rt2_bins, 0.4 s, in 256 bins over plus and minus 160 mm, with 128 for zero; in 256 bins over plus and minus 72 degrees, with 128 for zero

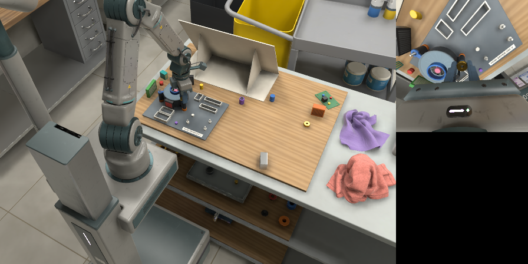R 438 4 93, 0 0 -100, -65 -76 0, 25. Base. Camera -473 -606 1180, 55 33 -77, 48 -88 -3

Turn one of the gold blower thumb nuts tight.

0 128 128 128 128 128 40 231 128 128 128
